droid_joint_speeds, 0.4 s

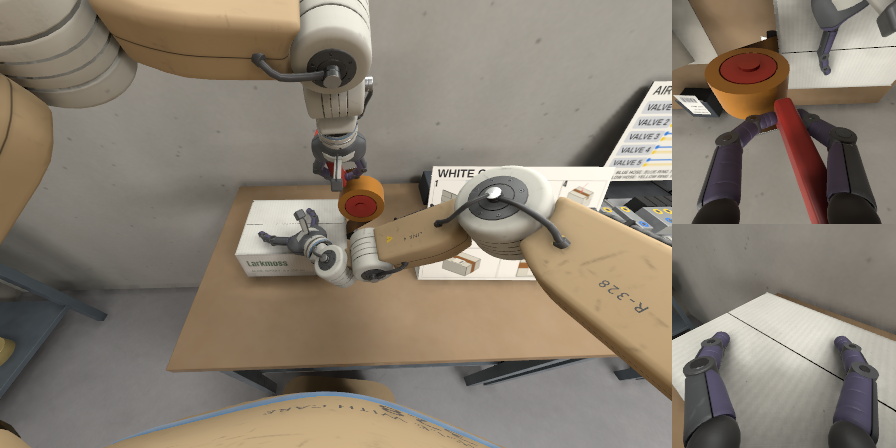R joints 86 -15 -135 78 9 -50 -150, 488 161 118, 72 61 -32, 65 -76 0, 125, tips 0 -73 145, 0 69 147. L joints 123 -8 -108 75 -71 9 88, 498 22 268, 47 -2 -88, -5 100 -5, 16, tips 0 19 147, 0 -14 144. Torso joints 556. Base. Head 4 48. Camera 95 5 563, 66 5 -75, 7 -100 0

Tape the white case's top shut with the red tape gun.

[0.00, 0.00, 0.00, 0.00, 0.00, 0.00, 0.00, 0.00, 0.000, 0.002, 0.002, 0.000, 0.006, -0.004, 0.03, 0.00, 0.01, -0.02, -0.02, 0.03, -0.02, 0.99, 0.000, 0.000, 0.000, 0.000, 0.000, 0.000, 0.000, 0.000, 0.000, 0.000, 0.00, 0.00]
